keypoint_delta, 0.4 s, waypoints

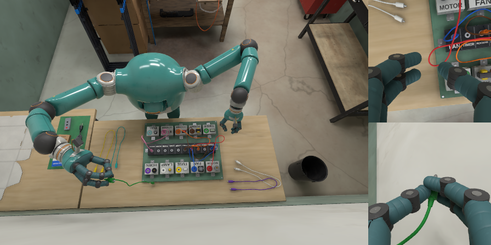R -239 558 49, 90 4 -44, -29 -71 -64, 0, tips 0 -7 143, 12 1 144, -12 15 148. L 239 888 320, 0 94 -33, -99 5 14, 20, tips 0 19 146, 12 -18 147, -12 -18 147. Base. Camera 1951, -1 93 38, 100 1 0

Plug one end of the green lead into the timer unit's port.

R502376503498491494497491495t500507497i500496498m500488495 L500501500495499501504499499t500500500i500500500m500500500 B500500500
